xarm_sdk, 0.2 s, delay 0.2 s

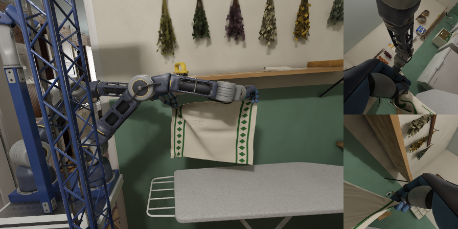R 283 -873 1303, 38 -55 -74, 43 -60 67, 0, tips 11 54 99, 18 38 104, 4 32 101, -11 38 102. L 291 -513 1304, -30 -60 -74, 34 66 -67, 0, tips 10 -40 103, 18 -41 105, 2 -43 107, -9 -38 100. Camera -562 -507 1470, 97 1 -24, -1 -100 -7
right.set_servo_cartesian([283.1, -872.7, 1303.2, 137.8, 0.3, 35.1])
right.set_gripper_position(0)
right.move_thumb(10.7, 53.9, 98.7)
right.move_index(17.6, 38.3, 103.8)
right.move_middle(4.2, 31.9, 101.1)
right.move_ring(-10.6, 38.4, 102.3)
left.set_servo_cartesian([290.6, -512.8, 1303.6, -138.1, 0.0, 153.0])
left.set_gripper_position(0)
left.move_thumb(10.4, -39.5, 102.8)
left.move_index(18.4, -40.5, 105.0)
left.move_middle(2.5, -43.0, 107.3)
left.move_ring(-9.3, -38.3, 99.7)

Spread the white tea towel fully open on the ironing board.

right.set_servo_cartesian([283.6, -873.0, 1265.5, 137.8, 0.3, 35.1])
right.move_thumb(18.7, 76.8, 81.7)
right.move_index(15.5, 19.0, 92.3)
right.move_middle(5.0, 27.1, 98.0)
right.move_ring(-10.6, 38.6, 102.3)
left.set_servo_cartesian([290.2, -513.1, 1265.4, -138.0, -0.1, 153.0])
left.move_thumb(18.3, -72.3, 80.4)
left.move_index(14.6, -17.2, 91.5)
left.move_middle(5.0, -27.0, 97.6)
left.move_ring(-10.0, -38.2, 99.5)
